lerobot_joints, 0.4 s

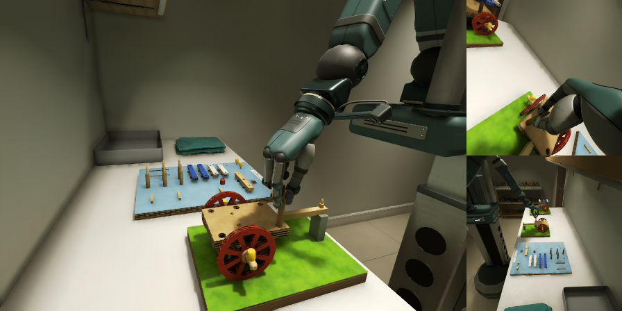R joints -102 34 117 -10 -1, -66 527 150, 0 2 -100, -22 98 2, 1, tips 16 35 125, 16 57 126, 6 45 63. Torso joints 708. Base. Camera -350 731 326, 88 -36 -30, -36 -93 5
{"j1.pos": -101.9, "j2.pos": 34.4, "j3.pos": 117.4, "j4.pos": -10.1, "j5.pos": -0.7, "grip.pos": 1, "thumb_x.pos": 15.5, "thumb_y.pos": 34.7, "thumb_z.pos": 124.6, "index_x.pos": 15.8, "index_y.pos": 56.7, "index_z.pos": 126.1, "middle_x.pos": 6.3, "middle_y.pos": 45.1, "middle_z.pos": 62.8, "t1.pos": 707.9, "forward.pos": 0.0, "left.pos": 0.0, "turn_left.pos": 0.0}

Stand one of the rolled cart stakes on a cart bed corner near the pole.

{"j1.pos": -101.9, "j2.pos": 34.8, "j3.pos": 117.3, "j4.pos": -10.6, "j5.pos": -0.7, "grip.pos": 0, "thumb_x.pos": 16.9, "thumb_y.pos": 43.5, "thumb_z.pos": 122.2, "index_x.pos": 16.9, "index_y.pos": 47.9, "index_z.pos": 123.3, "middle_x.pos": 6.3, "middle_y.pos": 45.0, "middle_z.pos": 62.5, "t1.pos": 707.8, "forward.pos": 0.0, "left.pos": 0.0, "turn_left.pos": 0.0}
